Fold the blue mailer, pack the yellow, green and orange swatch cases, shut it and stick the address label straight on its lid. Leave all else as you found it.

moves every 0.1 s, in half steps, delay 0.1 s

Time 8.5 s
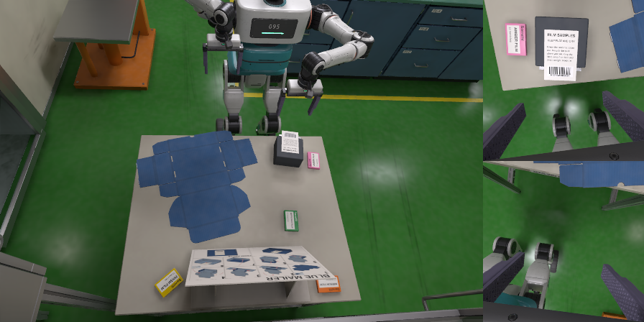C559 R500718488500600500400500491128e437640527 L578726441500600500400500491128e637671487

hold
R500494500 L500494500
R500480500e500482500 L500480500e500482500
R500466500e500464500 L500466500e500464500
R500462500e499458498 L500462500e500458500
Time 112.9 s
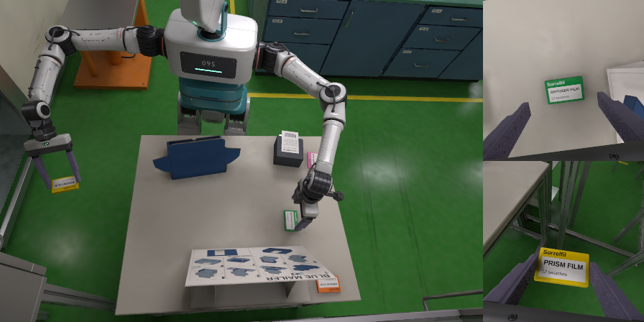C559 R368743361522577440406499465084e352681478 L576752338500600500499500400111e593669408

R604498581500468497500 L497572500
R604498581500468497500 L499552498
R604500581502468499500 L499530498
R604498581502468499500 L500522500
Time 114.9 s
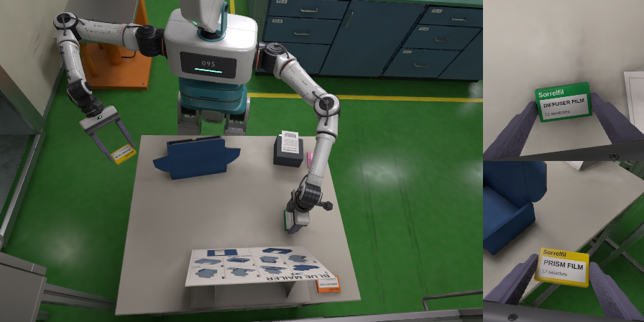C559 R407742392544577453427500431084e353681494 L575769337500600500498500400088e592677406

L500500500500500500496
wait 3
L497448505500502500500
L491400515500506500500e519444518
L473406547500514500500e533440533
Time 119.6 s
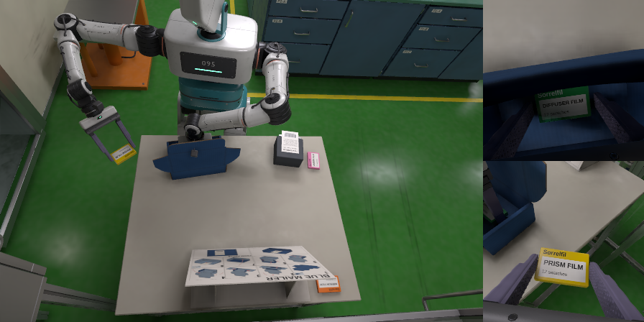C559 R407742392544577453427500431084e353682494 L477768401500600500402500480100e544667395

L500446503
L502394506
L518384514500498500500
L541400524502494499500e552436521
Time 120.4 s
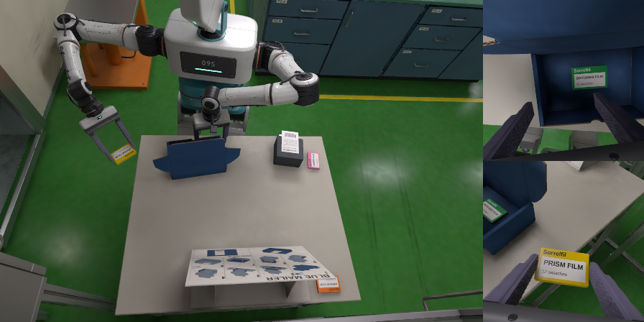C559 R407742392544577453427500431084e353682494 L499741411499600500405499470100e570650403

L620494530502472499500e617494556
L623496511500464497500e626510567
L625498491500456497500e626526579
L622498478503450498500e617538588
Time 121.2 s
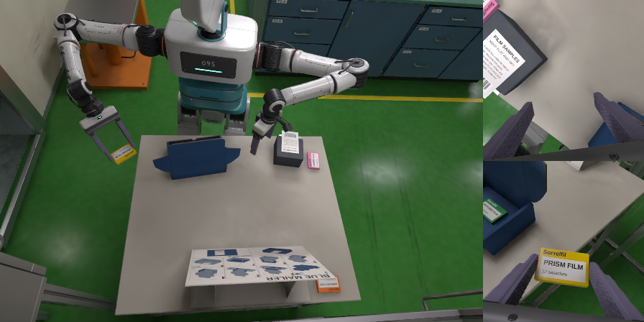C559 R407742392544577453427500431084e353682494 L546740407499600500444499417102e614660434

L579498456500430497500
L581500457500430497503
L580498460500430497500
L583498466500432497503
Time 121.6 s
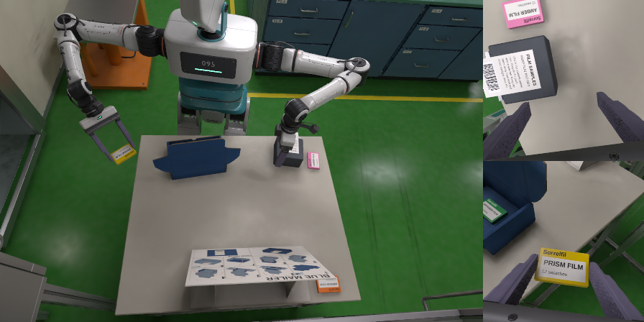C559 R407742392544577453427500431084e353682494 L564739398499600500494500400110e622668445

L590498475499432498500
L601496487499432498503
L608496495499432498500
L611496499499432498503
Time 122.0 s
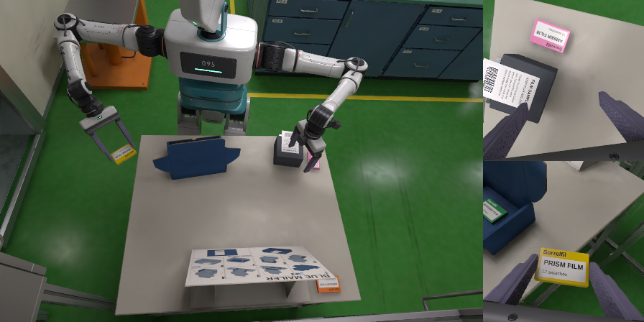C559 R407742392544577453427500431084e353682494 L585739393499600500546500411116e625676455

L612496501500432497500
L612496501502432499503
L612496501502432499500
L605496501500438497500
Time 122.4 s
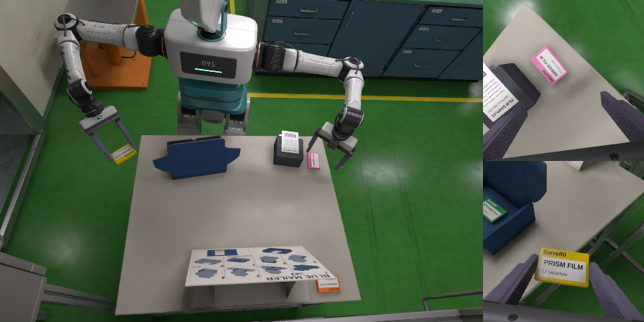C559 R407742392544577453427500431084e353682494 L613738393499600500588501453122e627684466

L564498501500462497500
L522498498
hold
hold
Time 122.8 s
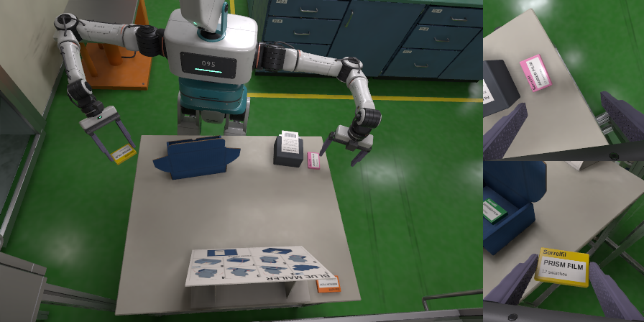C559 R407742392544577453427500431084e353682494 L622737393499600501595501469122e627685467

hold
B500500493
B500500480
R498500501 B500500466
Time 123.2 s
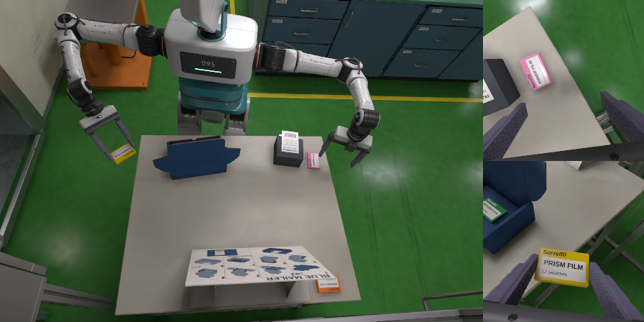C559 R405742394543577452426500433084e353682497 L619737390500600500594500466122e626685463

L499500498 B500500455
R498500501 L499500498 B500500445
R498500501 L497500500 B500500437
L497500500 B500500431
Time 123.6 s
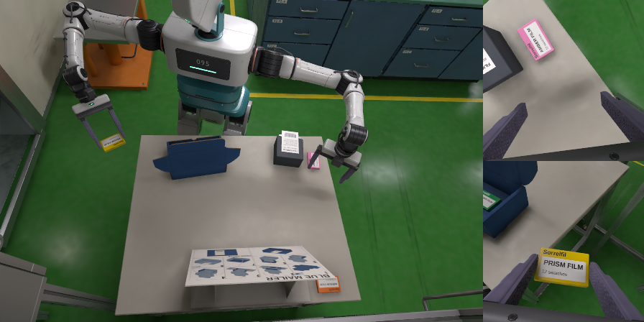C559 R392742407535577446417500444084e355682513 L604737373500600501588500453122e622684447

B500500428
B500500428
B500500432
B500500438
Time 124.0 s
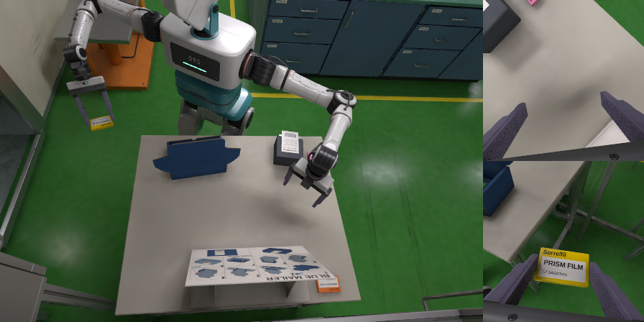C559 R375742434521577439406500466084e366682549 L571737349500600501574500433122e606684413

B500500446
B500500455
B500500467
L503500500 B500500481
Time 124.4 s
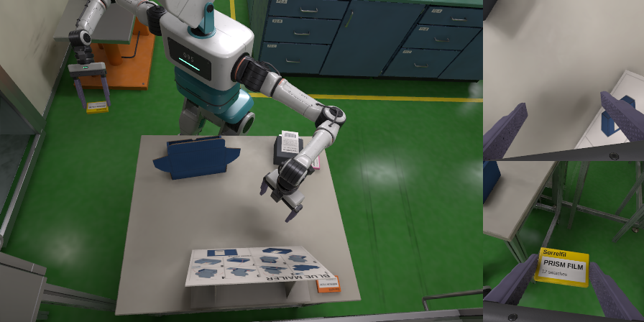C559 R368742450513577437402500479084e375682564 L552737339500600501564500423122e596684400

R500500497
L503500500
hold
hold
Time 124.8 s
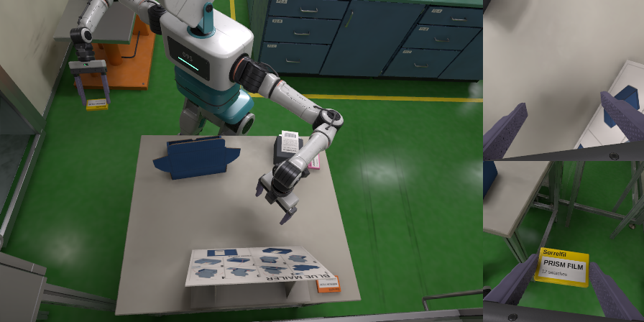C559 R368742452512577437402500481084e377682567 L549737338500600501563500422122e593685397

hold
R545498473 L552502492487484505500
R588498444 L604502484474468513500
R606496435 L626504483471462515500e537576593
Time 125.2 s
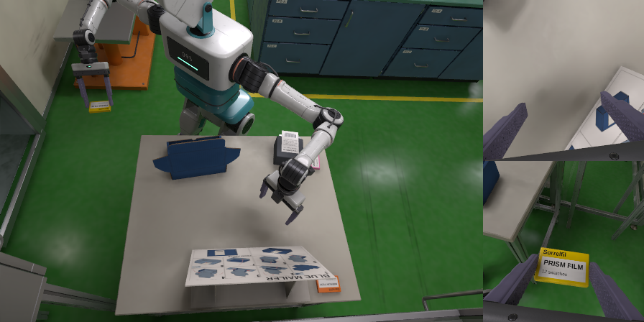C559 R377742446512577437402499481084e373682563 L561737336496599490572496430122e598692406

R605496436 L625504481470460513500e523570584
R602498435 L620502482471460512500e513560579
R602498435 L622502481471462512500e505550565
R603498437 L619506468470462513500e499542551
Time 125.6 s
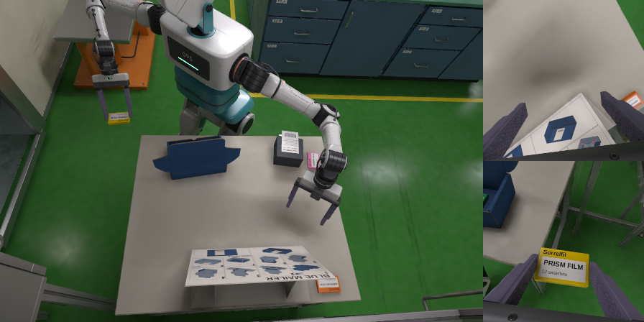C559 R400741431511577437402499481084e362681542 L588738332491594467590493456122e602705423

R603498437 L608510453471462512500e495532529
R606498440 L583514425475468510500e493514491
R608498446499498498500 L557520397479474509500e490498457
R612502455 L538524384482476506500e486486440
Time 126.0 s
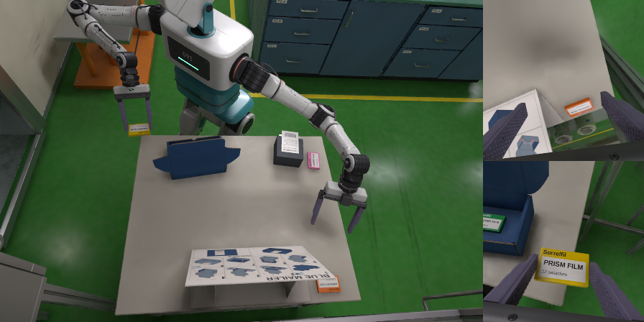C559 R423741418512577437402499481084e358682508 L607742316493585448598496481122e600709422

R614502461 L528522379482478506500e484476431
R616502463e555512350 L525522376482480506500e479468425
R617502464e570510359 L525520386484480505500e478458426
R617500464e584512373 L517508431488488501500e487466454
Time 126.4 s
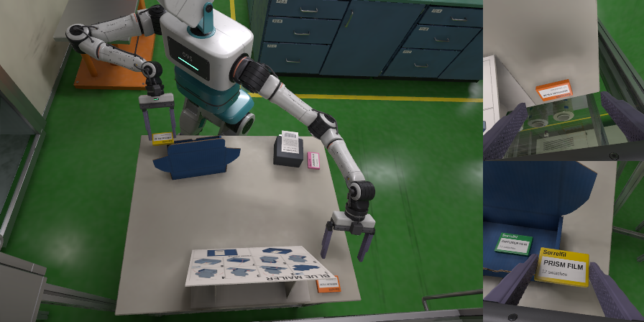C559 R449742409512577437402499481084e370685475 L613747291498578438600500497122e596702405

R618500466e592514387 L507498477494496499500
R618502466e599512402
R608502469e596510422
R568502483
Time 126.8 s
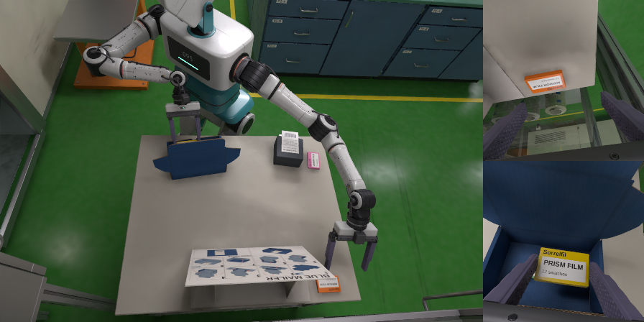C559 R474742401512577437402499481084e392687452 L614747288499577436600500499122e595700404

hold
L497496500
R498500501502498499500
hold
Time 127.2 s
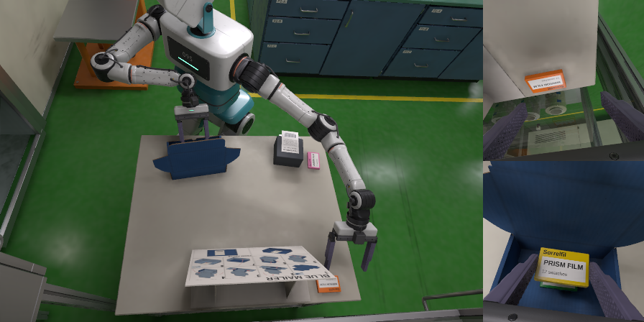C559 R477742401512576437402500480084e394688451 L614747288499577436600500499122e595700404

hold
hold
hold
R499534498 L487516490
R499568498 L475534481500502500500e497480487
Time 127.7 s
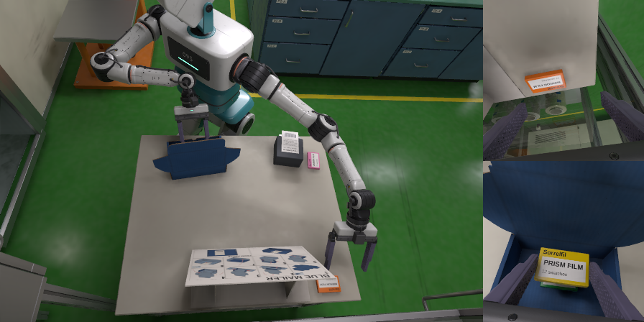C559 R477743400513577437402500480084e394688451 L614747287499577436600500499122e595700403

R499580498 L474542477e496468482
R499574498 L480542480500502500500e495448474
R499548498 L490532487e493436468
R500518500 L498524491e487444467
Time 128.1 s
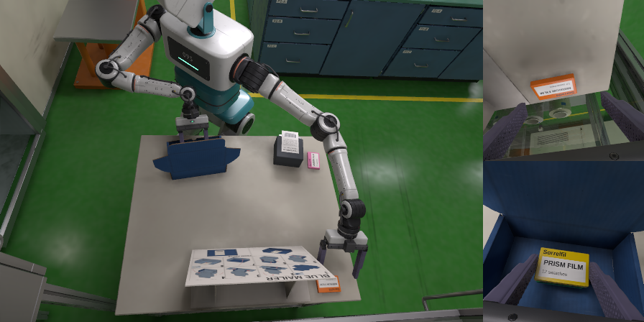C559 R477760400513577437402500480084e394698452 L609757283499577436600500497122e593689397

R500508500 L495524491
R500506500 L495526491
R502508499 L498524491
R500512500 L499524493
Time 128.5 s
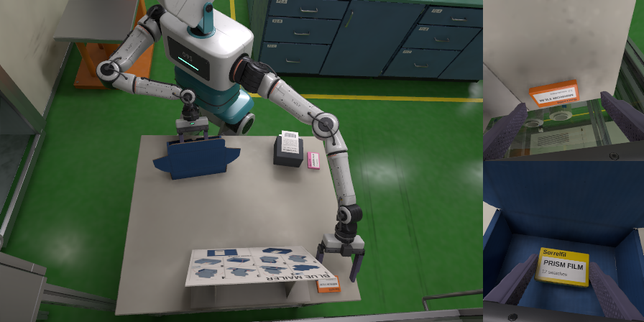C559 R477762400513577437402500480084e394699452 L608762281498577436600500497122e590683392

R500510500 L501522492
L500520490
R500502500 L498516494
hold
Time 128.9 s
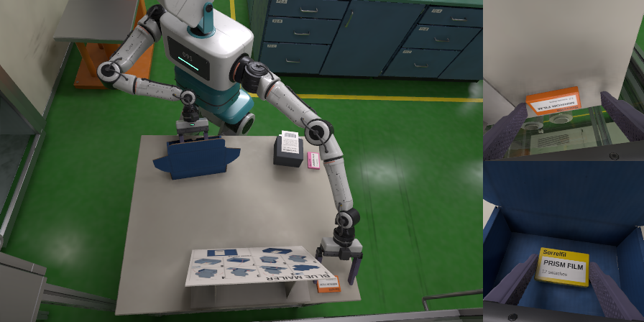C559 R477763400513577437402500480084e395700453 L608767279498577436600500497122e584683386

hold
R500502500500500500516 L500500500500498500496
hold
hold
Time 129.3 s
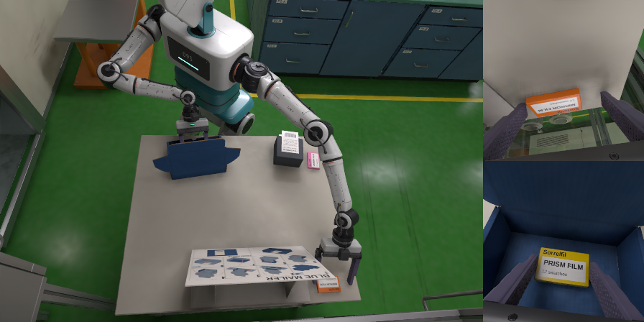C559 R477763400513577437402500480086e395700453 L608767279499577436600500498122e583684386

hold
L500500500500502500496
hold
L499500498500500500496
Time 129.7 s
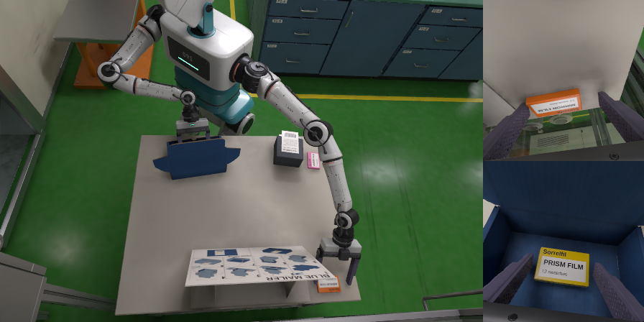C559 R477763400513577437402500480100e395700453 L608767279498577436600500497114e583684385

hold
L500500500500500500496
hold
L501500502500500500496
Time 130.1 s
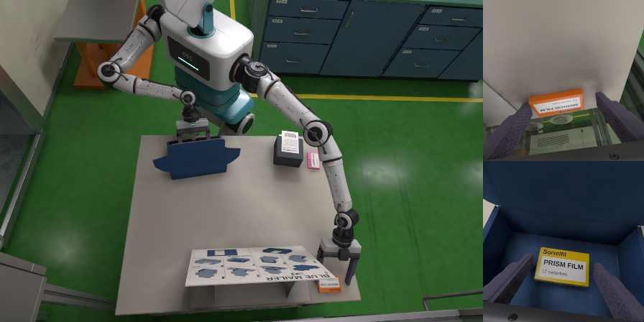C559 R477763400513577437402500480100e395700453 L608767279498577436600500497106e583684385

hold
L500500500500500500496
hold
L499500498500500500496
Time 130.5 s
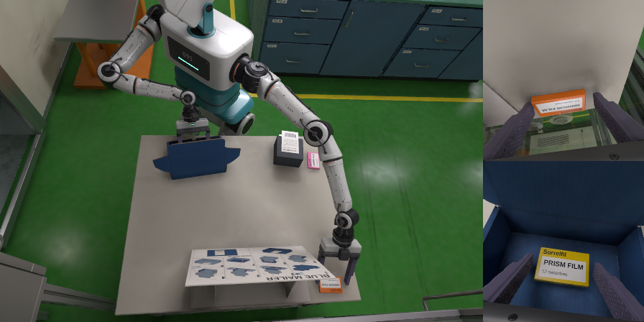C559 R477763400513577437402500480100e395700453 L608767279498577436600500497098e583684385

hold
L500500500500500500496
hold
L500500500500500500496
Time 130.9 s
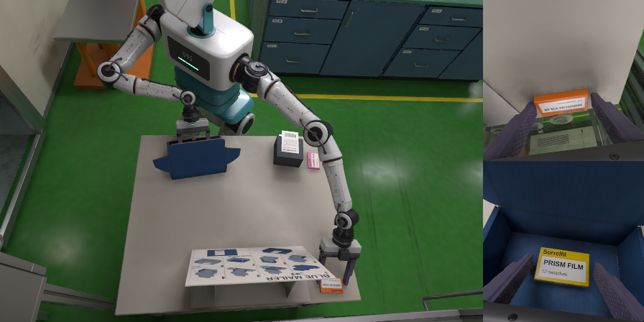C559 R477763400513577437402500480100e395700453 L608767279498577436600500497090e583684385

hold
L500500500500500500496
hold
L500500500500500500496
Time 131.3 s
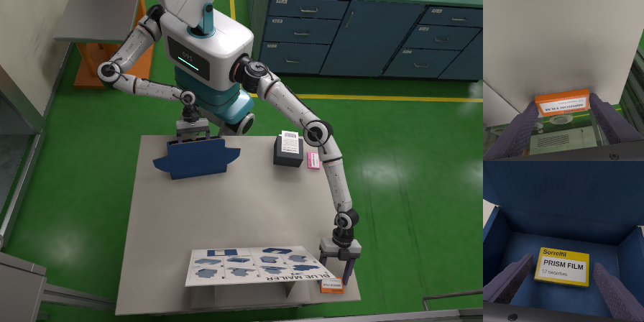C559 R477763400513577437402500480100e395700453 L608767279498577436600500497084e583684385

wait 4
L503500500
hold
hold
R500484503505502503496 L501482507
R498468504511502504500 L501464514
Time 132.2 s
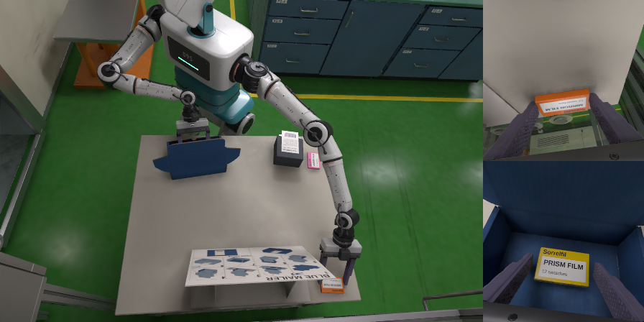C559 R477763400513577437402500480100e395700453 L609767279498577436600500497084e583684385

R499462506512500506500e507464487 L498460517
R499464506512500506500e509458485 L498462517
R495456504519502508496e515456483 L504452522500500500500e538516549
R489442506527504512500e519448482 L512436534
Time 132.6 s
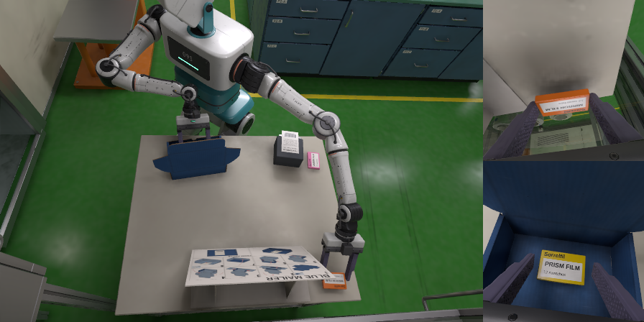C559 R476755401508583446402497481092e397690449 L608758283498577436600500498084e594686398

R475444504534504517496 L511432550
R451466495540504525500 L504440563500502500500
R430486489543504530496 L496452576500504500500
R423498486542506528500 L490464584e530518591
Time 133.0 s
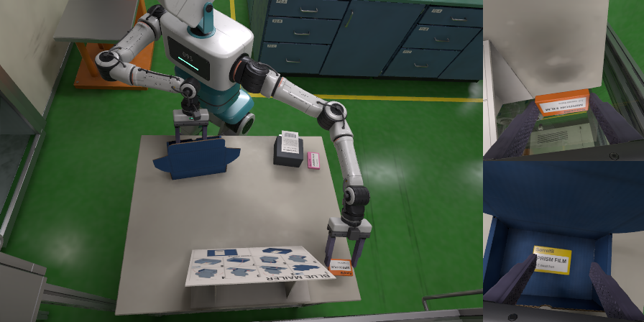C559 R468745400493595470403487482084e403680445 L610744295498577436600500497084e603689416

R421506483536506523496 L481474589500504500500e523518588
R418512480524504517500 L471480586501508502500
R434518483513502510496 L455486576501510502500
R467524493 L432492559501514502500
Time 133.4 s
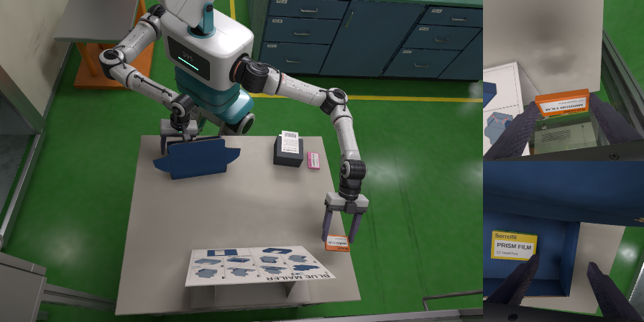C559 R451746397478597494405477481076e405679445 L606738314497576436600499494084e607691435

R493528498500500503496 L415498541501518502500e502504532
R499530498 L406502526501520502500e500506513
R500528500500500500496 L402502518501520502500e500504503
R500526500 L404502517501520502500e500498497
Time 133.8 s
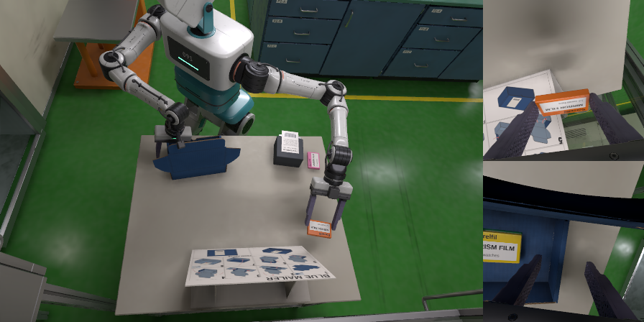C559 R448752396476597495405476481072e405681445 L590737322490576436599499484084e608691439

R502524499498500501496 L404502517501520502500e501498494
R503524500 L404502517500518500500e500500490
R501518502500500500496 L407500517500518500500e500498487
R498508501 L407500517501520502500e498498478
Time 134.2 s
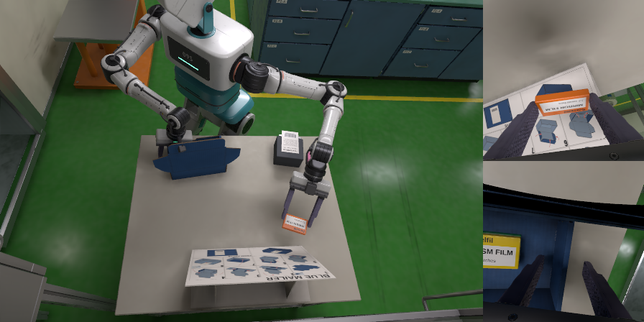C559 R448757396476597495405475481064e405684444 L569737326481577439595499470084e608691438

R499502498499500498496 L405500518501520502500e499498476
L407500517500518500500e498496471
R500488500500500500496 L407500517500518500500e498494468
R500464500 L407500517500518503500e493496462
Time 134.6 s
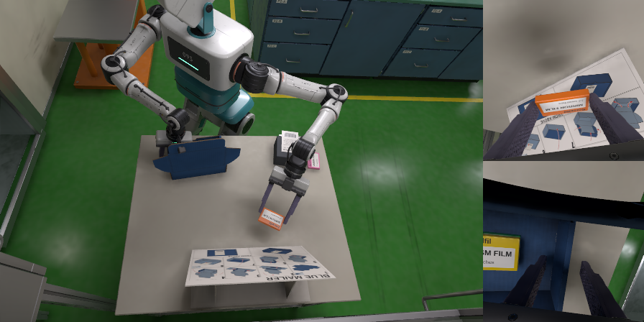C559 R448759396476597495405476481056e405685445 L548737330473577442590499457084e607690432

R500448500500500500496 L408500519500518500500
R500444500 L408498519500518500500
R500454500500500500496 L425500515501514502500
R500478500 L464500506
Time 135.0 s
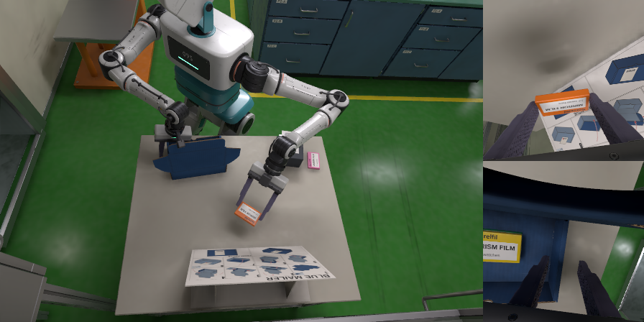C559 R448747396476597495405476481044e404678445 L525737335464577447583500444084e605688420

R500496500500500500496 L493500501500502500500
hold
R500500500500500500496
hold
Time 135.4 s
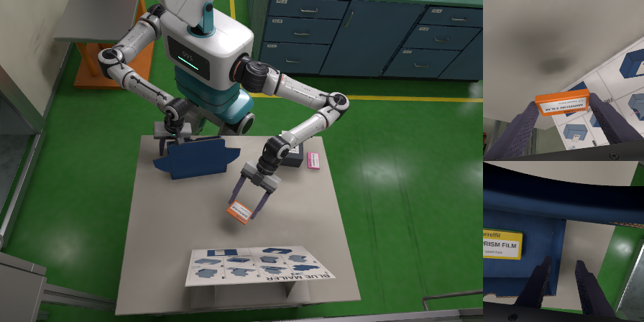C559 R448746396476597495405476481040e404678445 L523737335463577448582500442084e605687419

R500500500500500500496
hold
R500500500500500500496
hold
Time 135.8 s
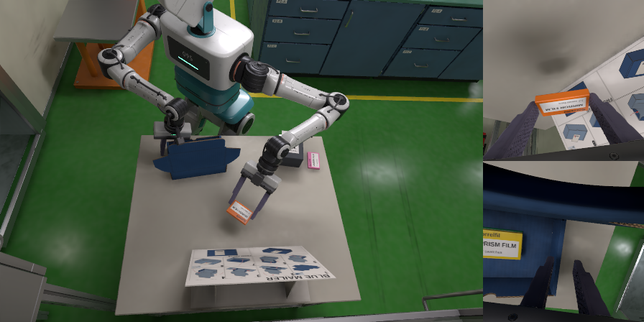C559 R448746396476597495405476481028e404678445 L523737335463577448582500442084e605687419

R500500500500500500496
hold
R500500500500500500496
hold
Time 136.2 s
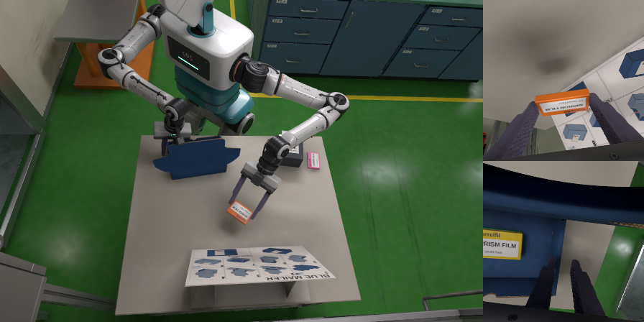C559 R448746396476597495405476481024e404678445 L523737335463577448582500442084e605687419

R500500500500500500496
hold
R500500500500500500496
hold
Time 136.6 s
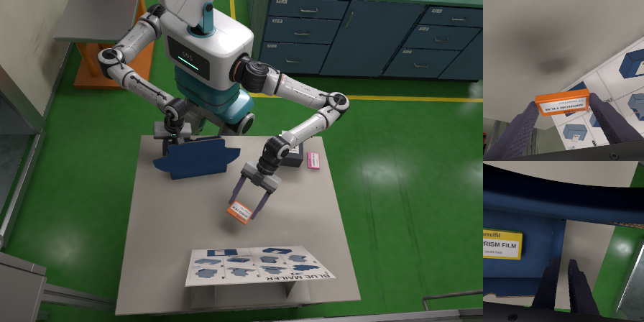C559 R448746396476597495405476481016e404678445 L523737335463577448582500442084e605687419

R500500500500500500497
hold
R500500500500500500497
hold
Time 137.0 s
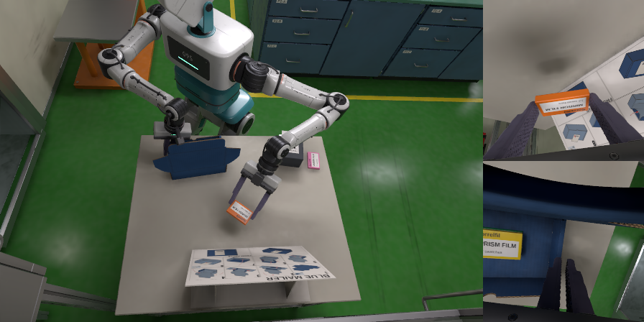C559 R448746396476597495405476481000e404678445 L523737335463577448582500442084e605687419

R500502500
R500508500
R500516500
R500522500
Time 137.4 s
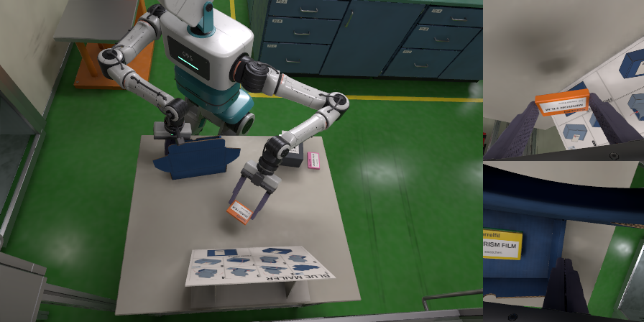C559 R448747396476597495405476481000e404679445 L523737335463577448582500442084e605687419

R500524500
R500524500
R500524500
R500524500
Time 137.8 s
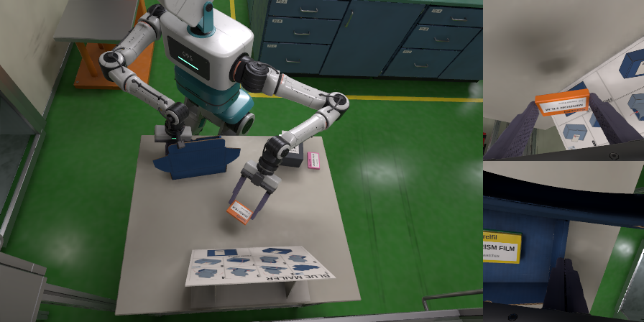C559 R448751396476597495405476481000e405681445 L523737335463577448582500442084e605687419

R500534500
R498544501
R497552500
R497552500
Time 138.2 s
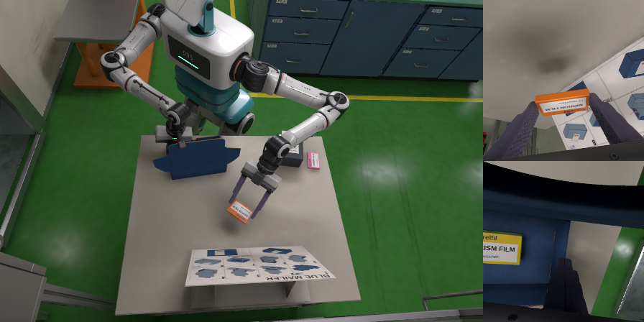C559 R449752396475597494405475481000e405682445 L523737336463577447582500442084e605687419

hold
R498504494502500499500 L498504494
hold
hold
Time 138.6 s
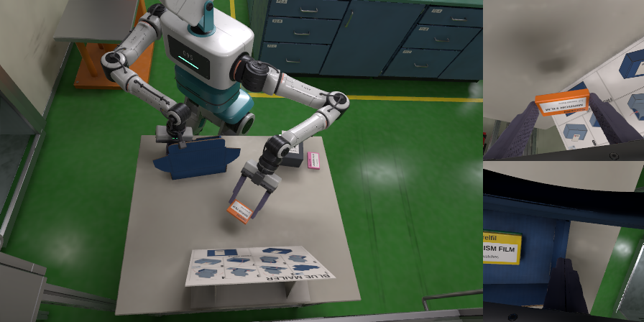C559 R449752395475597495405474481000e406682444 L523738335463577448582500442084e605688419

hold
hold
R500472526501500494506
R499444551503500488509
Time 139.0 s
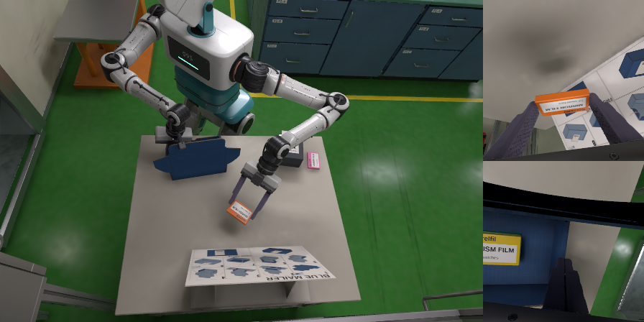C559 R449751396476597495405475481000e403681445 L523737335463577448582500442084e605687419

R500444571505500483500
R502464590505500481514
R511478598505500481500
R519486599506500482506e458506530
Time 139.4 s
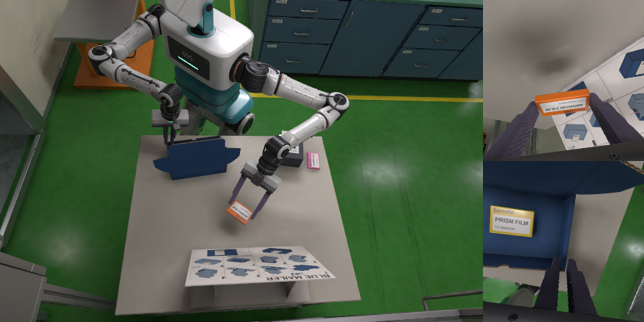C559 R449742410487599496403486480014e393680451 L523737335463577448582500442084e605687419

R526490599506500485500
R527492590505500486500
R516496556504502492500
R505498519
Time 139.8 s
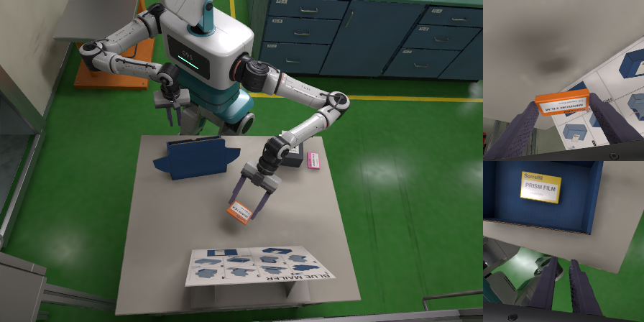C559 R455739433500600499402499480020e384682457 L523737335463577448582500442084e605687419

hold
hold
hold
Re497478500
